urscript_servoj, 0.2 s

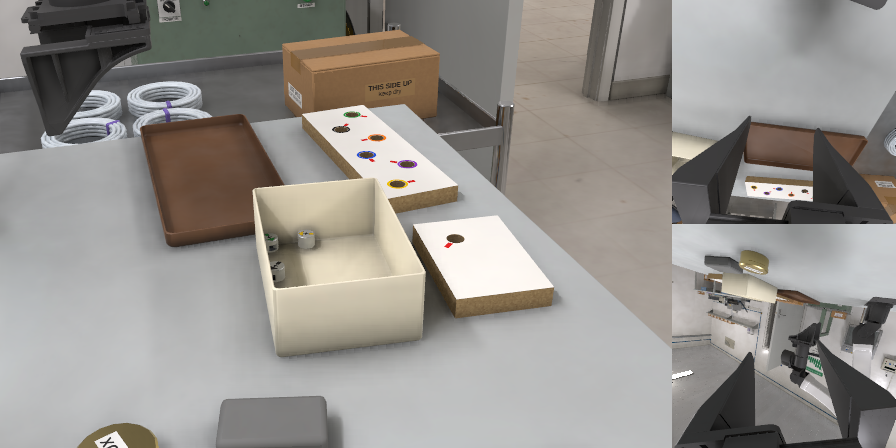R joints 64 -70 166 9 93 -22, 193 -91 125, 48 84 -26, -85 37 -37, 75. L joints -5 -13 117 73 88 -1, 241 309 115, 6 -3 -100, -6 100 -3, 75. Camera 387 -382 363, 13 86 -49, 99 -16 -1
servoj([1.1106, -1.2164, 2.9014, 0.1517, 1.6272, -0.3823]) # right
rq_move(0) # right
servoj([-0.0789, -0.2303, 2.0444, 1.2727, 1.5377, -0.0147]) # left
rq_move(0) # left

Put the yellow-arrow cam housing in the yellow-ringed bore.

servoj([-0.0428, -0.2280, 2.0377, 1.2502, 1.5362, -0.0521]) # left
